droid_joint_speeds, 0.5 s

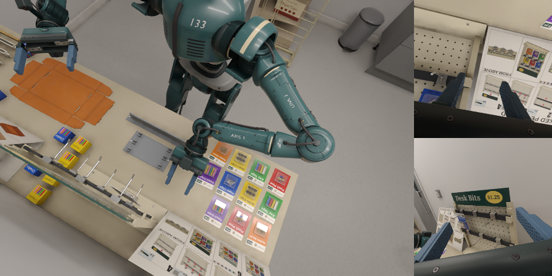R joints 83 76 -82 127 33 -1 -125, 483 -149 411, 65 76 1, 76 -65 1, 110. L joints 87 68 -113 136 13 -76 100, 458 282 180, 80 18 -58, -21 98 1, 60. Torso joints 436. Base. Camera 542 391 878, -36 -19 -91, -63 77 9

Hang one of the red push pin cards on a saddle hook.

[0.00, 0.00, 0.00, 0.00, 0.00, 0.00, 0.00, 0.00, 0.11, 0.42, 0.01, -0.31, 0.97, 0.53, -0.88, 0.46, 0.000, 0.000, 0.000, 0.000]
